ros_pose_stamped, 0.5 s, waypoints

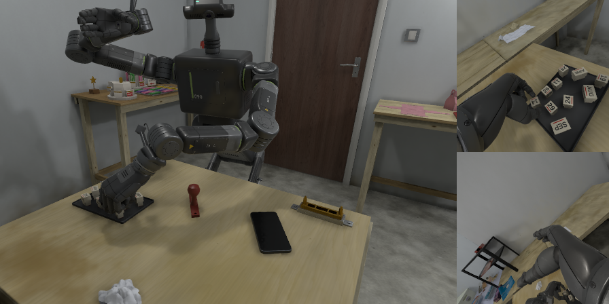R 512 -101 486, 72 68 -13, 69 -72 3, 96, tips 15 -12 123, 21 106 124, 4 106 125, -13 107 122, -28 104 102. L 669 8 35, -16 -26 -95, -85 53 0, 15, tips 15 -26 124, 15 -68 125, 6 -43 74, -10 -40 66, -21 -39 59. Camera 1159 486 439, -87 -32 -36, -36 93 3
right_pose: {position: {x: 0.5120, y: -0.1012, z: 0.4860}, orientation: {x: -0.693, y: -0.288, z: -0.617, w: 0.237}}
right_gripper: {position: 0.0960}
right_thumb: {thumb_x: 0.0149, thumb_y: -0.0120, thumb_z: 0.1231}
right_index: {index_x: 0.0211, index_y: 0.1056, index_z: 0.1242}
right_middle: {middle_x: 0.0039, middle_y: 0.1063, middle_z: 0.1253}
right_ring: {ring_x: -0.0126, ring_y: 0.1067, ring_z: 0.1216}
right_little: {little_x: -0.0282, little_y: 0.1043, little_z: 0.1022}
left_pose: {position: {x: 0.6687, y: 0.0083, z: 0.0348}, orientation: {x: 0.481, y: -0.863, z: 0.075, w: 0.136}}
left_gripper: {position: 0.0151}
left_thumb: {thumb_x: 0.0147, thumb_y: -0.0257, thumb_z: 0.1244}
left_index: {index_x: 0.0154, index_y: -0.0681, index_z: 0.1249}
left_middle: {middle_x: 0.0061, middle_y: -0.0435, middle_z: 0.0740}
left_ring: {ring_x: -0.0097, ring_y: -0.0401, ring_z: 0.0657}
left_little: {little_x: -0.0214, little_y: -0.0390, little_z: 0.0595}

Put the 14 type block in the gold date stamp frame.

right_pose: {position: {x: 0.5120, y: -0.1014, z: 0.4859}, orientation: {x: -0.692, y: -0.288, z: -0.618, w: 0.237}}
left_pose: {position: {x: 0.6686, y: 0.0084, z: 0.0349}, orientation: {x: 0.481, y: -0.863, z: 0.075, w: 0.136}}
left_gripper: {position: 0.0000}
left_thumb: {thumb_x: 0.0148, thumb_y: -0.0350, thumb_z: 0.1244}
left_index: {index_x: 0.0158, index_y: -0.0586, index_z: 0.1258}
left_middle: {middle_x: 0.0060, middle_y: -0.0435, middle_z: 0.0740}
left_ring: {ring_x: -0.0098, ring_y: -0.0402, ring_z: 0.0654}
left_little: {little_x: -0.0211, little_y: -0.0392, little_z: 0.0592}
